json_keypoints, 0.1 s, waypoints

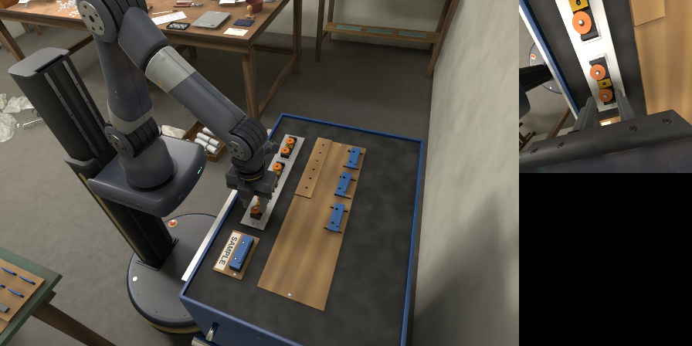R 450 -59 40, 0 0 -100, 100 1 0, 36. Base. Camera 679 -470 678, -30 60 -74, 92 38 -7
{"arm": {"points": [449.9, -58.9, 159.5, 422.3, -59.4, 39.5, 478.0, -59.0, 39.6]}, "base": [0.0, 0.0, 0.000]}

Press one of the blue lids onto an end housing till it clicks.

{"arm": {"points": [465.6, -54.9, 164.2, 437.7, -54.9, 44.2, 493.4, -54.6, 44.3]}, "base": [0.5, -0.3, 0.000]}
